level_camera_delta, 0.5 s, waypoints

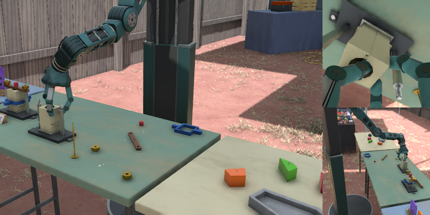R -366 457 1282, -12 99 -11, 82 4 -58, 26, tips 0 -13 154, 21 12 153, -22 13 153. Base. Camera 555, 1 32 95, 100 -2 0

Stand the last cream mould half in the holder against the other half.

R500502500500500500520t500486499i509505500m491505500 B500500500
